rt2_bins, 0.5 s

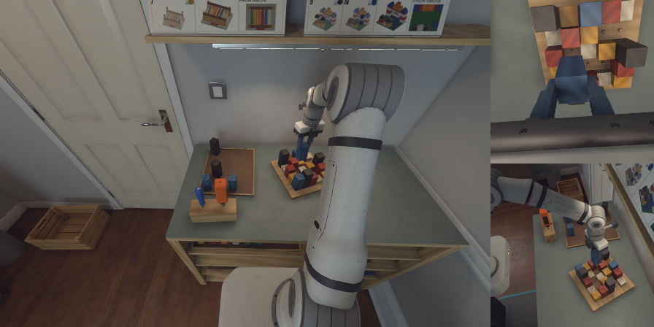R 636 -102 214, 0 0 -100, 33 -94 0, 36. Base. Camera 4 151 755, 69 1 -72, 1 -100 0

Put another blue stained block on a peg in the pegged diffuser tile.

0 127 127 87 128 128 128 190 128 128 128
